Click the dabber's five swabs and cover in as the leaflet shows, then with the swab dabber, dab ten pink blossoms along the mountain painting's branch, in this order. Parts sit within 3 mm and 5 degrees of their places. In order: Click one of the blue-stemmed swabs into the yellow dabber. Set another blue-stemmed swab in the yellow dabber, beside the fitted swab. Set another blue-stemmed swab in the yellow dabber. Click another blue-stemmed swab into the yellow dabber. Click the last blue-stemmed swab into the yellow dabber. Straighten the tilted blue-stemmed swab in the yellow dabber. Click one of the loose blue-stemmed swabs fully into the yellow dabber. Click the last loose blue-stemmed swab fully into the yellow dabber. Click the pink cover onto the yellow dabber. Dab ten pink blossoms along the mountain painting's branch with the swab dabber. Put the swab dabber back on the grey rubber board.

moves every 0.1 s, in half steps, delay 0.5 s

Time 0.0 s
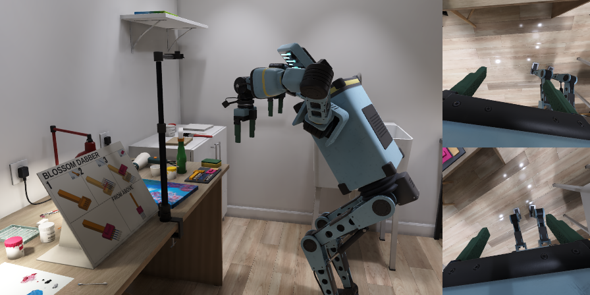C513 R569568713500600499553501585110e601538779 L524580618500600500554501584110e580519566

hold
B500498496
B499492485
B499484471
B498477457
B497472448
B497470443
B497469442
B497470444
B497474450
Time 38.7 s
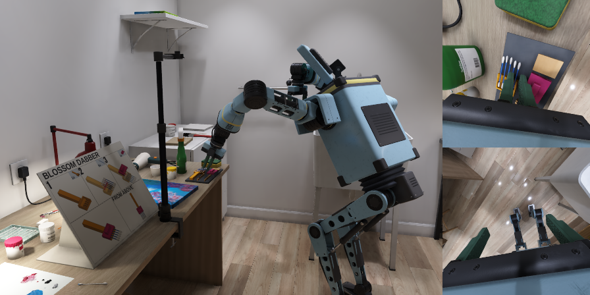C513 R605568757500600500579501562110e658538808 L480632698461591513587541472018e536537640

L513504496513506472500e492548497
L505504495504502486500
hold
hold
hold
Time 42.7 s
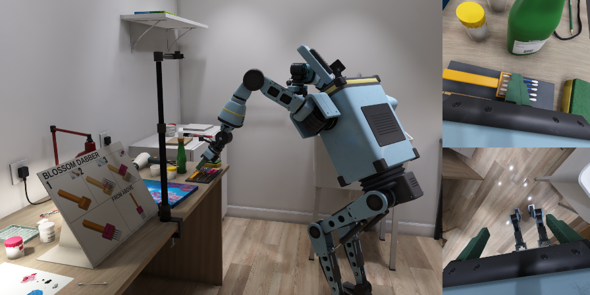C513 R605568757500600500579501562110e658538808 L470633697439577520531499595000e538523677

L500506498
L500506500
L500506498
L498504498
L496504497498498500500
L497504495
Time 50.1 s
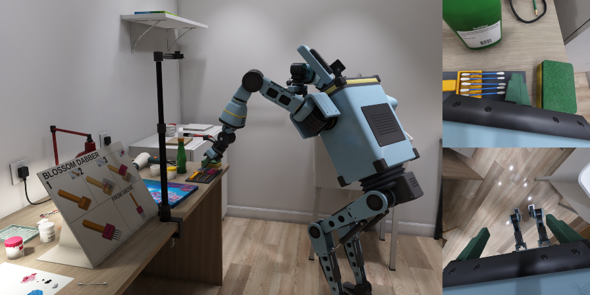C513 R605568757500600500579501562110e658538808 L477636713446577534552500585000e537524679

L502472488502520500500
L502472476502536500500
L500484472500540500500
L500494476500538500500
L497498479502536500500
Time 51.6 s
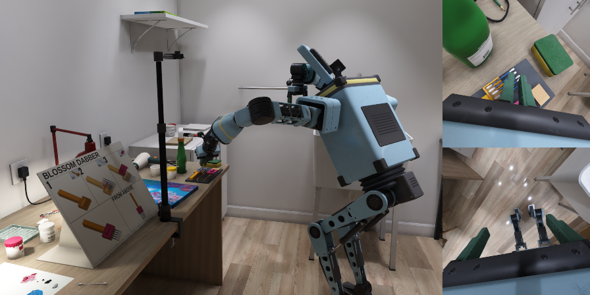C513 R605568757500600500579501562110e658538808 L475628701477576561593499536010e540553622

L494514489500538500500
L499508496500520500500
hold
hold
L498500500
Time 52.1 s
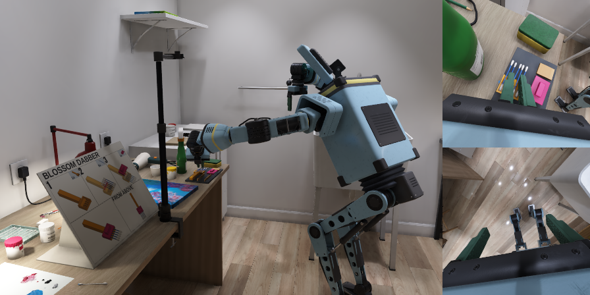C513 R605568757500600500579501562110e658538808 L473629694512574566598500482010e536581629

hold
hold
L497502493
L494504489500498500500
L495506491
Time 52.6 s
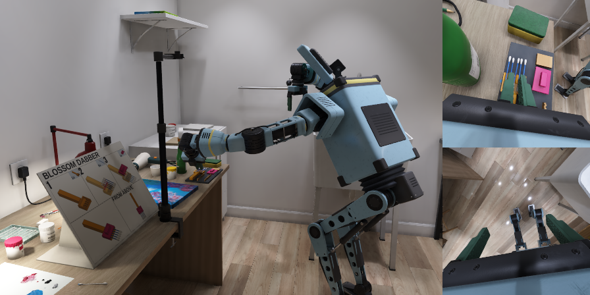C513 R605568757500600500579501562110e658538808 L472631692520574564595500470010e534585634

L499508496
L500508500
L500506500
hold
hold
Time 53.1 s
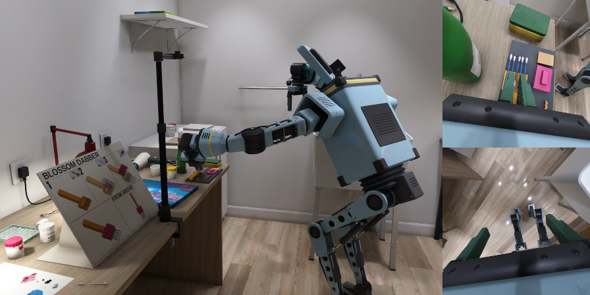C513 R605568757500600500579501562110e658538808 L471631691520574564596500471010e534585634

L498502500500500500490
L498502498
hold
hold
L500498500
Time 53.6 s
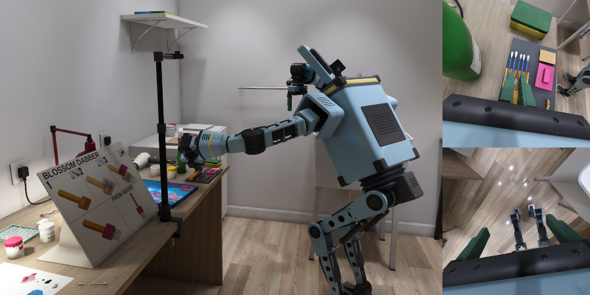C513 R605568757500600500579501562110e658538808 L471633691520574565596500471010e534585634

L500494500
L500486500
L500478500
L500478500
hold
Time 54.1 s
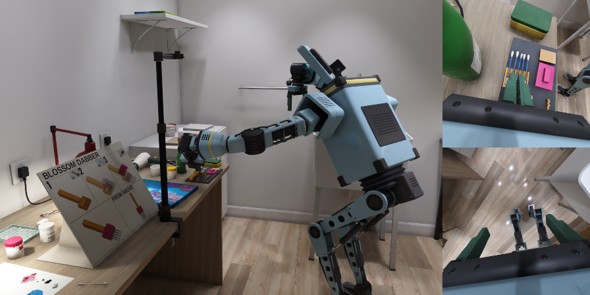C513 R605568757500600500579501562110e658538808 L471633691520574565596500471004e534586635

hold
hold
hold
L500510498500494500500
L501518496500490500500
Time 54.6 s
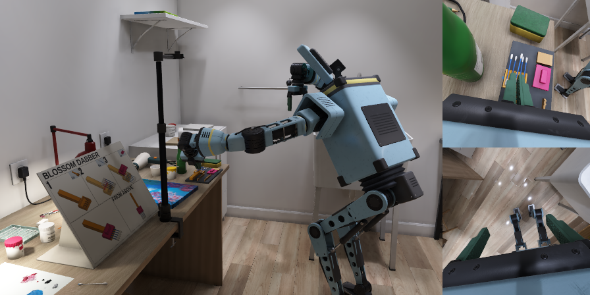C513 R605568757500600500579501562110e658538808 L471629691520574565596500471004e534584634

L501516496500492500500
L500512498
L500508500
L500506500500500500510
L500502500500500500506
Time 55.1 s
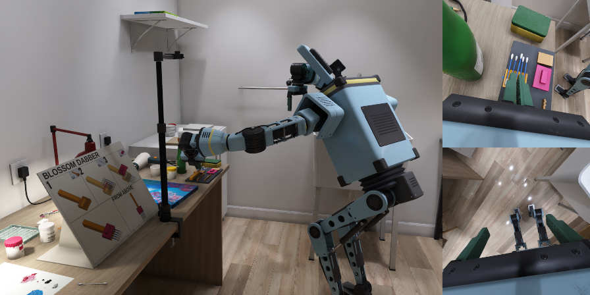C513 R605568757500600500579501562110e658538808 L471630690518574565596500474004e534584633

hold
hold
hold
L500496500
L498490500
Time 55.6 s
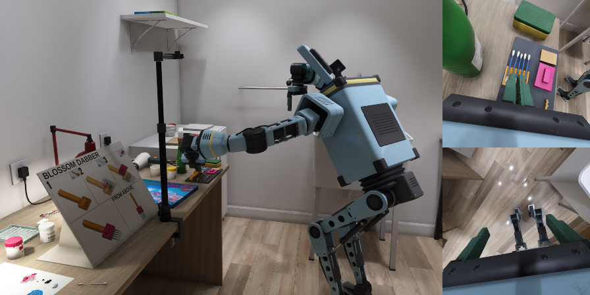C513 R605568757500600500579501562110e658538808 L471633690516574566597500476010e535584631

L490490502500506502500
L485494506500510500500
L491498507500508498500
hold
L500500500
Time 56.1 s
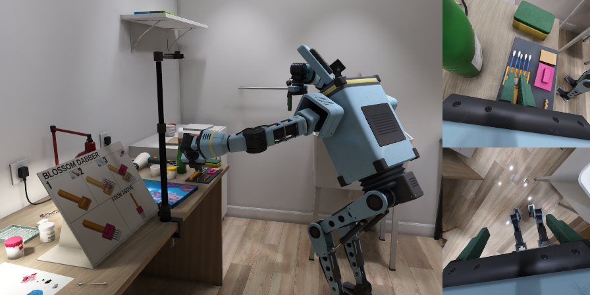C513 R605568757500600500579501562110e658538808 L471632690516574566597500476009e535584631

hold
hold
L502506500500502500500
L504510499
L502510498500502500500
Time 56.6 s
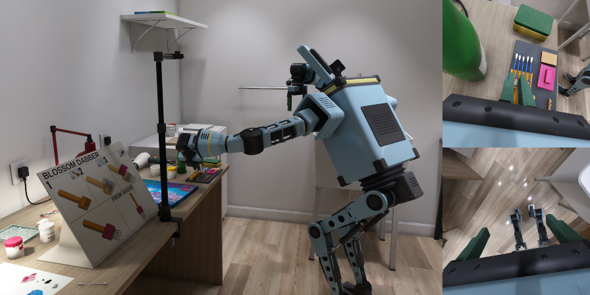C513 R605568757500600500579501562110e658538808 L469631691520574565596500471009e533586637

L500506498
L500504500
hold
L500504500498500500491
hold
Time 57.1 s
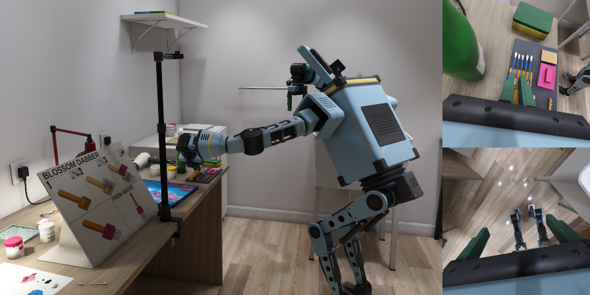C513 R605568757500600500579501562110e658538808 L470632691521574564595500470009e533587638

hold
hold
L502502500500500500500
L500498500
L500492500
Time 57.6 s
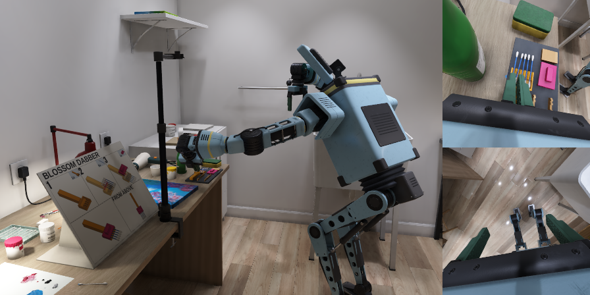C513 R605568757500600500579501562110e658538808 L469633690520574564595500470004e533587638

L500482500
L500478500
L500484500
hold
hold
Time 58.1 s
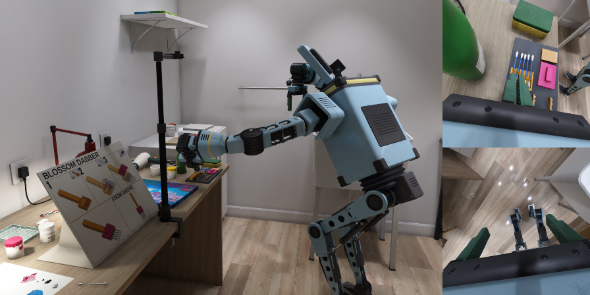C513 R605568757500600500579501562110e658538808 L469632690520574564595500470003e533587638

hold
L500508500
L500518500
L500518500
L500512500
L500508500
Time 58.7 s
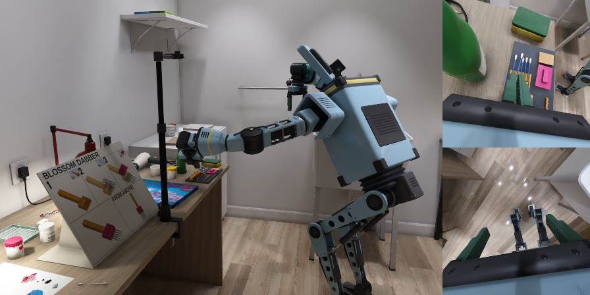C513 R605568757500600500579501562110e658538808 L470629690520574564595500470003e533585637

L500506500500500500510
L500504500500500500506
hold
hold
hold
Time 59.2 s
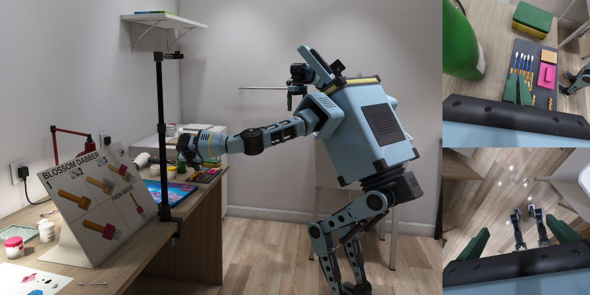C513 R605568757500600500579501562110e658538808 L469632690520574564595500470003e533587638

L500496500
L500490500
L500490500
hold
hold
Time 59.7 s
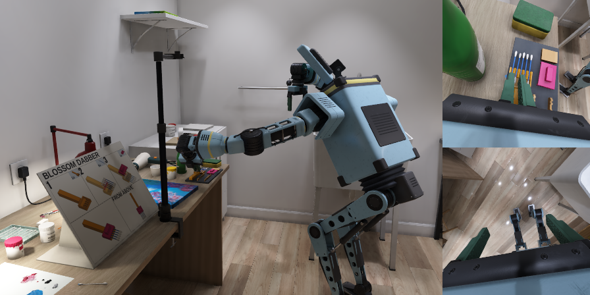C513 R605568757500600500579501562110e658538808 L469633690520574564595500470009e533587638

hold
L500492498500482500491
L503486496498462500500
L504486499498452502500
Re500500500 L505490505500448500500e523376443
L505496507500442500500e520380465
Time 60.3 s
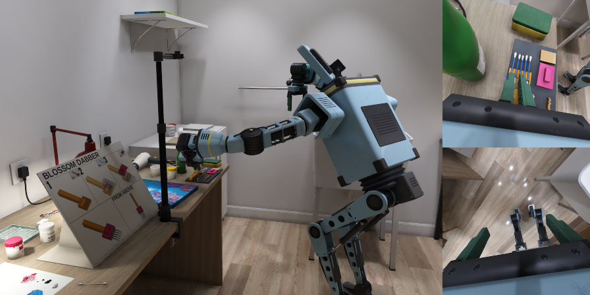C513 R605568757500600500579501562110e658538808 L470631690520574564595500470009e533586637

L500498500498432500500
L500500500498428498500
L502502500498438498500
L499500504500452500500
L497500504500460500500e493432545
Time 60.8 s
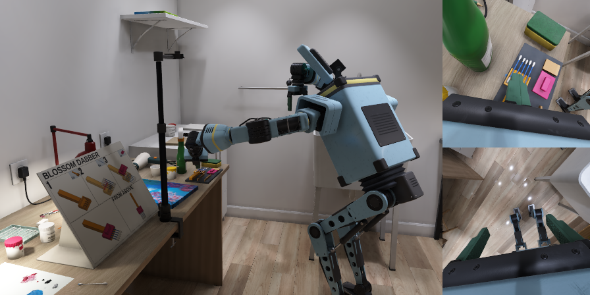C513 R605568757500600500579501562110e658538808 L470629691499575567600500501000e538569623

L497500504498460500500
L497500504498460500500
L499500508500462500500e483422625
L497504508500462500500e487438636
L496504510500462498500
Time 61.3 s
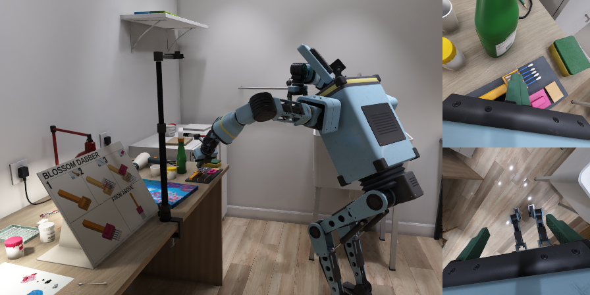C513 R605568757500600500579500562110e658538808 L471629693462576553581499559000e541542626

L497508506498462498500
L497508506500468500500
L497508504500480500500
hold
hold
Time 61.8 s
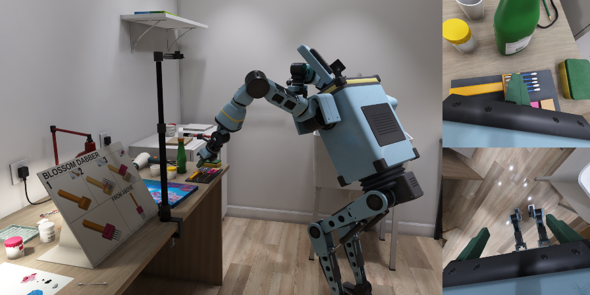C513 R605568757500600500579500562110e658538808 L470630695447576538557499582000e538525652

hold
L498504500500502502500
L496510499
L498510500500502500500
L500508500
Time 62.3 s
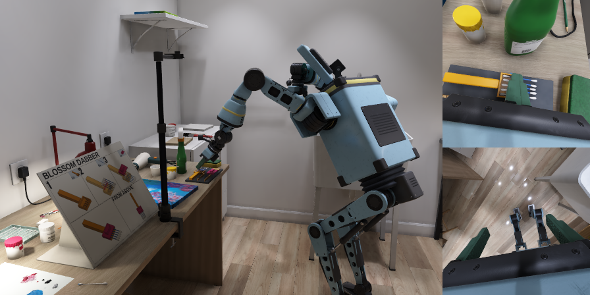C513 R605568757500600500579501562110e658538808 L470632696441577524537499593000e538522673

L500506500
L500504500
L498504498
L499506496
hold
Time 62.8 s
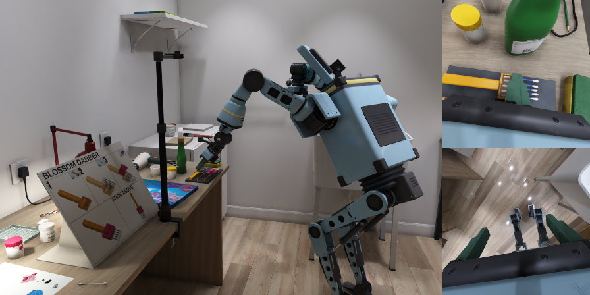C513 R605568757500600500579501562110e658538808 L469634696441576525538499593000e537524672

L498506498
hold
hold
L500502498
L500496498
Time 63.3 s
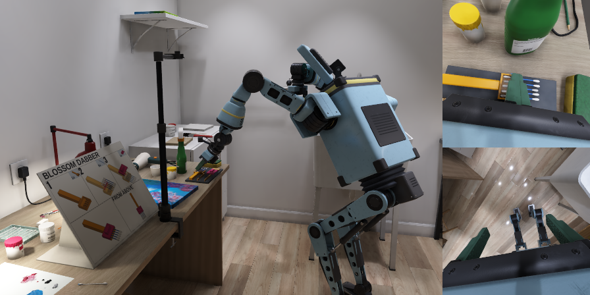C513 R605568757500600500579501562110e658538808 L469634696440576525538499592000e536524672

L504492499
L508490499
L510496500
L510502500
L506504499
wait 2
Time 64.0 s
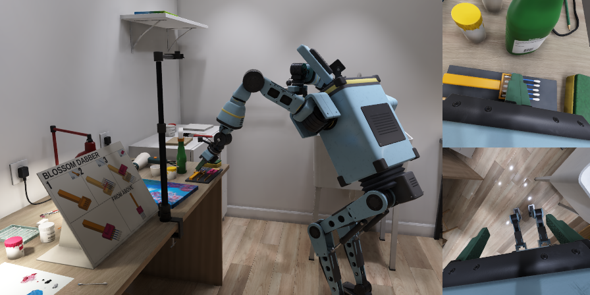C513 R605568757500600500579501562110e658538808 L470633696441577525538499592000e537523672

L500502500500502500500
L502506500
L502506500
L500506500
L498508500
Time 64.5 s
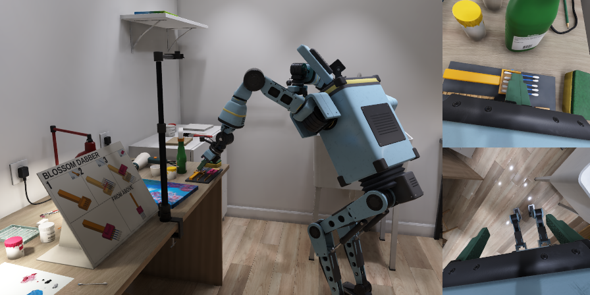C513 R605568757500600500579501562110e658538808 L472633695441576525538499592000e537523672

L498512500
L496516499
L496520499
hold
L496520499
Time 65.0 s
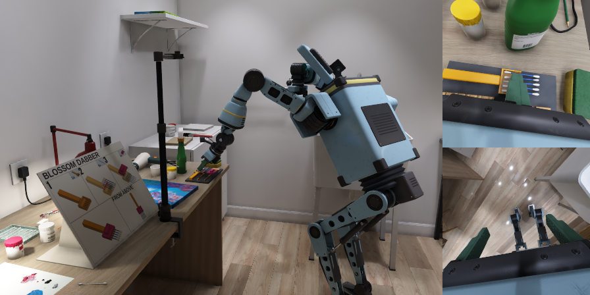C513 R605568757499600500579501562110e658538808 L472634695440576526539499592000e537523672

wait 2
L498514500
L498510500
L500504500
L500498500
L498492502
L493488503
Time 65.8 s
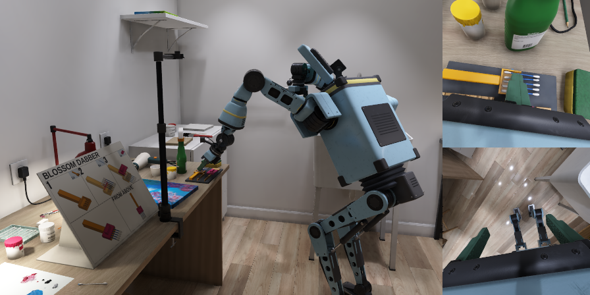C513 R606568757499600500579501562110e658538808 L472634695440576526539499592000e536524672

hold
hold
L500500500
hold
hold
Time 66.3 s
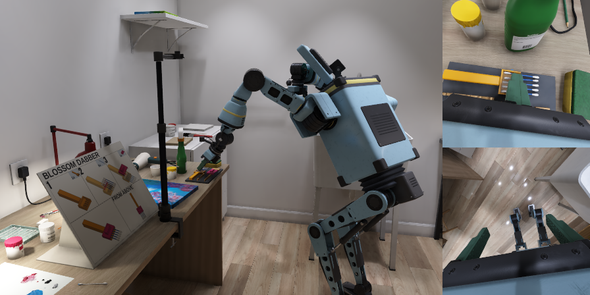C513 R605568757500600500579501562110e658538808 L471633696441576526539499592000e537523672

L496502501
L493506503
L495508503
L498506502
L498506500
L498506500
L498504498
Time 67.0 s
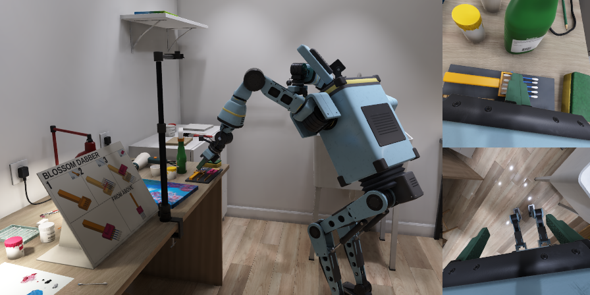C513 R605568757500600500579501562110e658538808 L470633696441576525539499592000e537522672

L499506496
L496510497
L496512497
L496516497
L494520497
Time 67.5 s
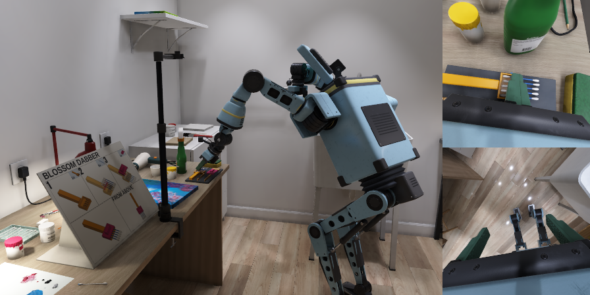C513 R605568757500600500579501562110e658538808 L470634696441576526539499592000e536524672

L494520497498500498500
hold
hold
L496514497
L498510498
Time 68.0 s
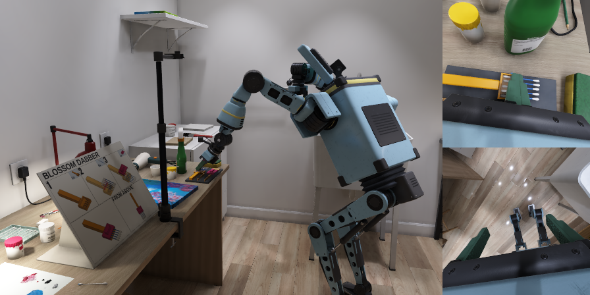C513 R606568757499600500579501562110e658538808 L470634696440576526539499592000e536525672

L500504498
L500496498
L502486498
L504478501
L506484501
hold
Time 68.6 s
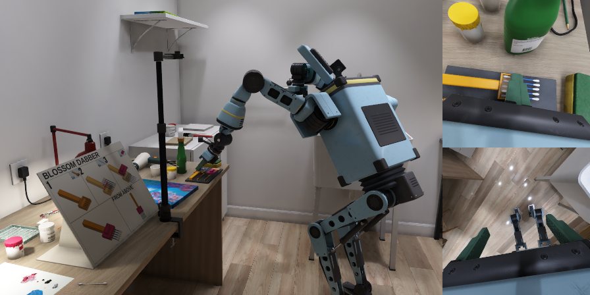C513 R605568757500600500579501562110e658538808 L470634696441576526539499592000e536524671

hold
hold
L508486499498516498525
L518474499497534493500
L527478498495546491500
